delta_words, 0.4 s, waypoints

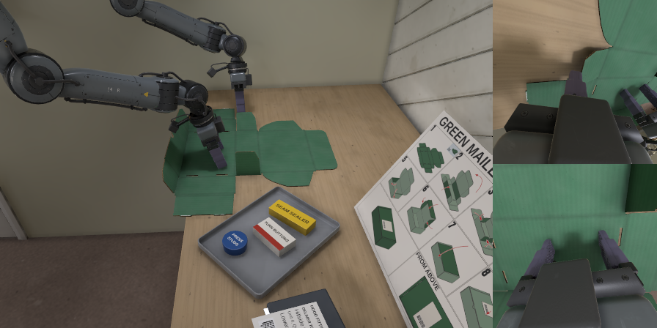R -95 617 887, 29 96 5, 16 0 -99, 80. L -34 595 1127, 7 93 -36, 3 -36 -93, 0. Base. Camera 1455, -2 59 80, 100 3 0

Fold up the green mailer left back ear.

R left 5 down 11 ccw 1 close 1 L left 1 up 22 near 42 tipnear 14 open 1 B500500500
